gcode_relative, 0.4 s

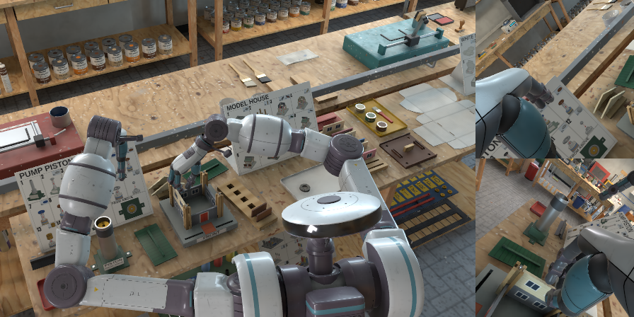R 647 336 174, 1 9 -100, -31 95 8, 6, tips 21 45 153, 34 73 154, 9 71 154. L 661 541 303, 0 0 -100, -100 0 0, 119, tips 22 14 152, 30 -130 154, 6 -130 154. Camera -663 388 1449, 74 -14 -66, -16 -99 3

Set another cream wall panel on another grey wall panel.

T1 G91 G1 X28.4 Y-83.9 Z6.6 A0.5 B0.1 C-9.7 S8.0
T1 M100 (index) -0.3 -1.2 0.2
T1 M100 (middle) 0.0 1.1 0.8
T2 G91 G1 X0.1 Y-0.1 Z0.0
